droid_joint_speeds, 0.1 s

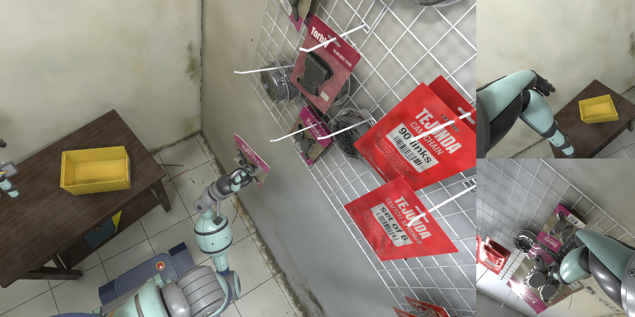R joints -10 12 22 134 70 59 69, 271 -484 500, 0 -9 100, 0 -100 -9, 0, tips 17 43 123, 22 53 126, 4 51 124, -13 48 121. L joints 143 16 -90 85 -76 96 -111, 454 0 675, 0 0 -100, -100 0 0, 96, tips 15 12 123, 21 -106 124, 4 -106 125, -13 -107 122. Torso joints 397. Camera 77 -236 1282, 28 -29 -92, -49 -86 12

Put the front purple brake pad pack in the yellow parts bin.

[0.00, -0.01, 0.00, 0.02, 0.00, -0.01, -0.02, 1.00, -0.010, -0.002, 0.001, 0.000, 0.000, 0.000, 0.000, 0.000, 0.000, 0.000, 0.000, 0.000, 0.00, 0.01, 0.00, 0.01, 0.00, 0.00, 0.00, 0.00, 0.000, 0.000, 0.000, 0.000, 0.000, 0.000, 0.000, 0.000, 0.000, 0.000, 0.000, 0.000, 0.000]
